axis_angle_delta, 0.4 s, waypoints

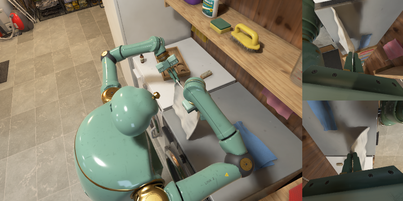R 421 64 1106, 27 21 -94, -96 -2 -28, 5. L 423 280 1102, 21 -66 -72, 87 -20 44, 5. Base. Camera 88 -383 1831, 17 62 -77, 92 -38 -10

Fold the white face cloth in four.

right position: 8.4 0.1 -6.1; rotation: 0.11 -0.99 -0.13 3.4; gripper: 0.7
left position: 8.3 0.2 -6.3; rotation: 0.13 -0.99 -0.09 3.4; gripper: 0.7
base: 0.0 0.0 0.0
